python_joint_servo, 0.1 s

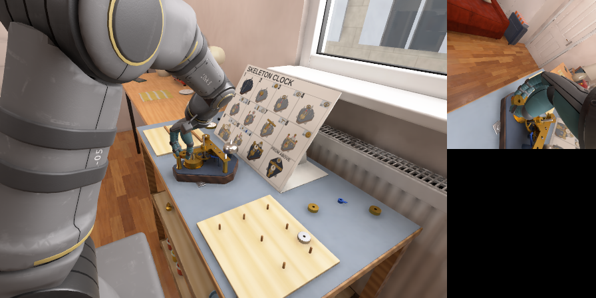R joints -1 18 40 107 30 51 -91, 316 318 110, 0 -1 -100, -36 93 -1, 19, tips 13 22 104, 20 53 105, 6 55 105. Torso joints 449. Base. Camera 158 -196 428, 41 76 -50, 88 -47 1
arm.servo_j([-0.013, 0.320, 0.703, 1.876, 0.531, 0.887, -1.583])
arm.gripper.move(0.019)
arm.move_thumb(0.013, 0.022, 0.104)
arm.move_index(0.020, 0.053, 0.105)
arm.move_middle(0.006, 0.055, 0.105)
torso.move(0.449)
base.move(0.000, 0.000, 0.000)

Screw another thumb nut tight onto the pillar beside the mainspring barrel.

arm.servo_j([-0.144, 0.372, 0.683, 1.766, 0.468, 0.824, -1.371])
arm.gripper.move(0.005)
arm.move_thumb(0.013, 0.027, 0.103)
arm.move_index(0.019, 0.050, 0.105)
arm.move_middle(0.006, 0.054, 0.104)
